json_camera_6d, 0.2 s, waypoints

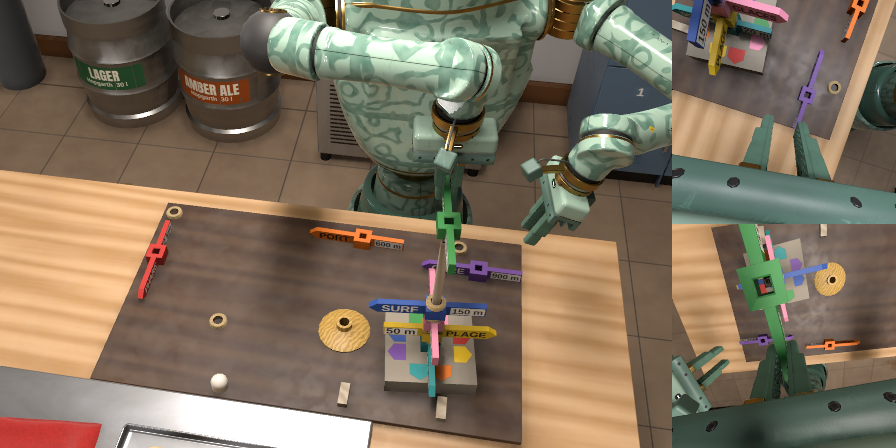R 162 -50 1086, 0 68 74, -100 -4 4, 9. L 322 10 1222, -34 62 70, 6 -73 68, 24. Base. Camera 1890, -1 -68 -74
{"right": {"position": [0.162, -0.050, 1.086], "rotation": [-0.053, 0.735, -0.676, -0.999, -0.038, 0.037], "gripper": 0.009}, "left": {"position": [0.322, 0.010, 1.222], "rotation": [-0.938, -0.272, -0.215, 0.057, -0.733, 0.678], "gripper": 0.024}, "base": [0.000, 0.000, 0.000]}

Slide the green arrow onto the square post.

{"right": {"position": [0.160, -0.028, 1.106], "rotation": [-0.070, 0.729, -0.681, -0.998, -0.050, 0.049], "gripper": 0.000}, "left": {"position": [0.321, 0.011, 1.222], "rotation": [-0.938, -0.271, -0.215, 0.057, -0.733, 0.678], "gripper": 0.024}, "base": [0.000, 0.000, 0.000]}
